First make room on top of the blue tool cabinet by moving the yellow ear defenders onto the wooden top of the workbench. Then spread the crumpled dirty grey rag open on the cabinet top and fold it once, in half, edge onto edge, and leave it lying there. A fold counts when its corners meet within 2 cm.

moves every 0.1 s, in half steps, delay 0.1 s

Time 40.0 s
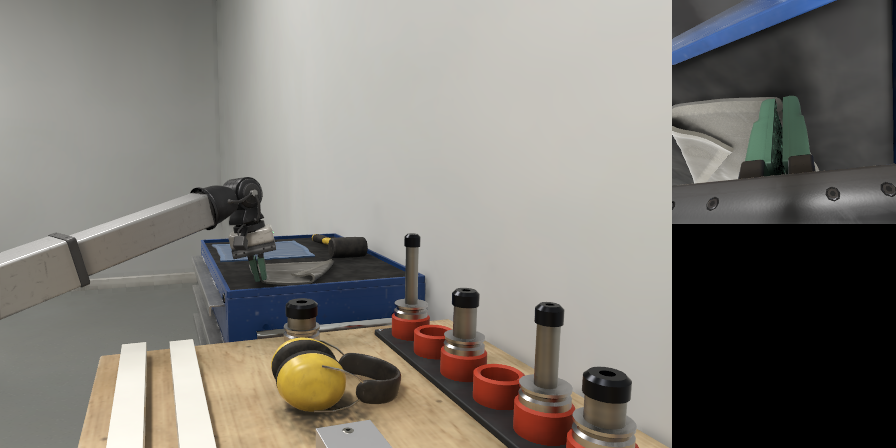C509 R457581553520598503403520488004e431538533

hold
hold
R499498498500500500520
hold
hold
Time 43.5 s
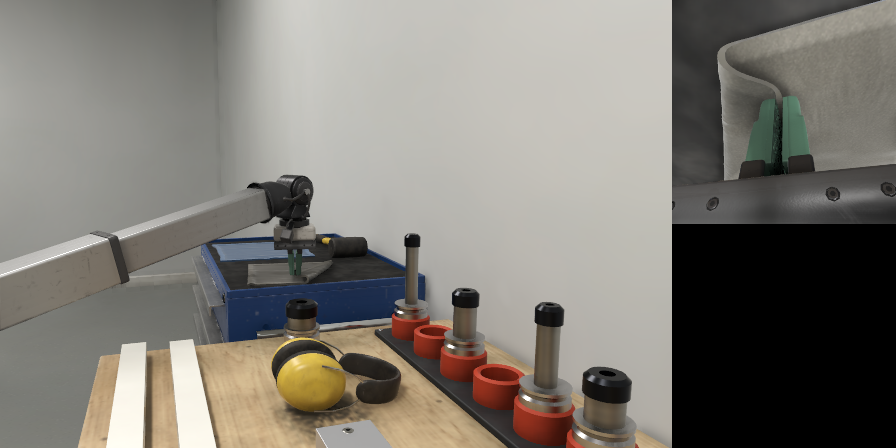C509 R477578568500600500400500493004e459534550

R548428496501522502500
R561444496503528507500
R568474493503530514500
R571500494505530517500
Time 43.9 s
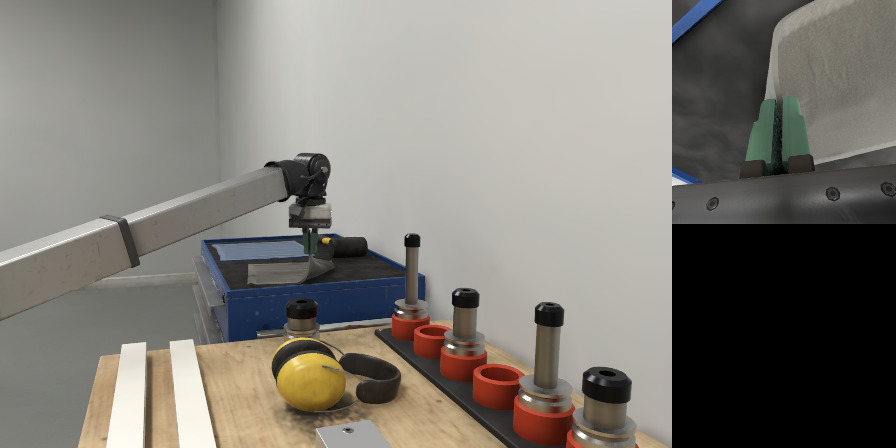C509 R490568567494600502401494514003e472524550

R567516495505528517500
R562526495507524517500
R552530497507518517500
R548534496508514516500
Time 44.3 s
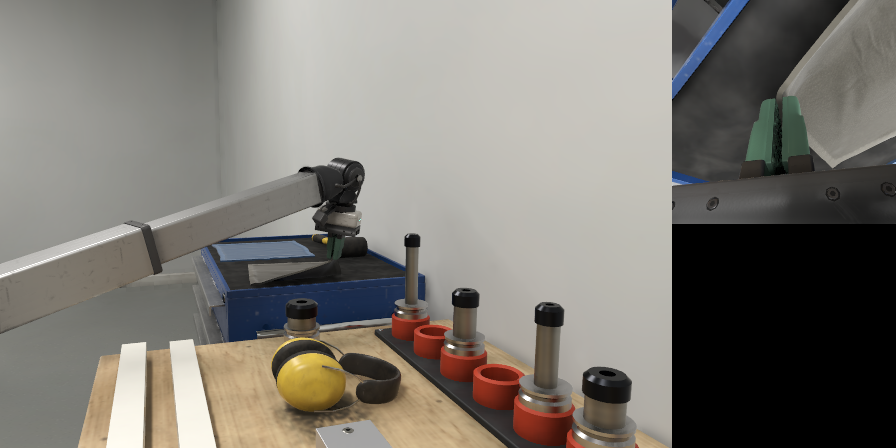C509 R502573567482598508406481529003e490529547

R543538496508514514500
R537536496508512514500
R531528497505510513500
R520514496503506507500
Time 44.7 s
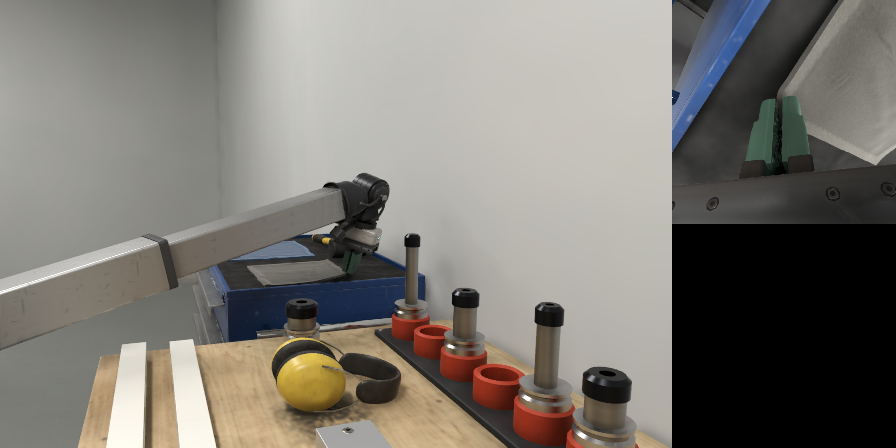C509 R509580567474596514411471535003e502537545

hold
R500498500
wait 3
R499496498500500500520
hold
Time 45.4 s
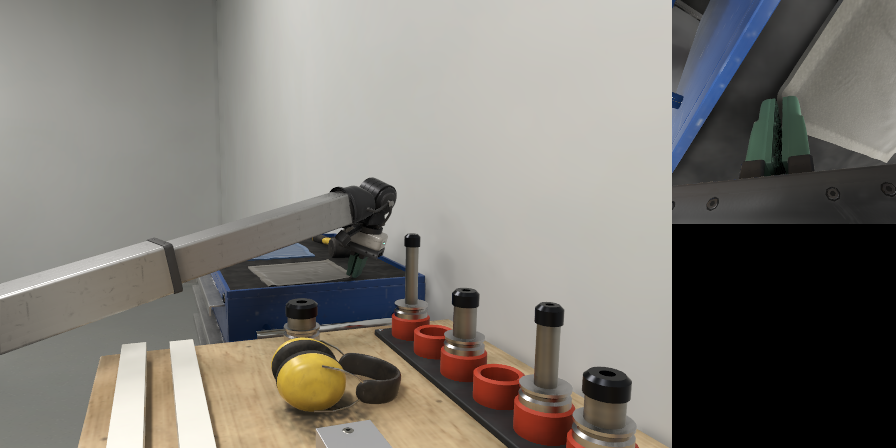C509 R510581567474595514411470536003e503538544

hold
hold
R505490496499504498500
R512474493497512497500
